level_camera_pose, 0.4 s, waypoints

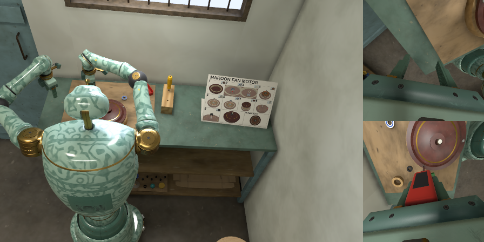R -348 1310 1214, -1 100 1, 20 1 -98, 42. L -565 1344 1188, 0 100 1, 71 1 -70, 62. Base. Camera 1547, 9 79 61, 99 -11 0
R413828553499600501520501402042 L359836547500600501571501430062 B500500500

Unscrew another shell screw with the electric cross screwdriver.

R414821551500600500519500402032 L359836547500600501571500430062
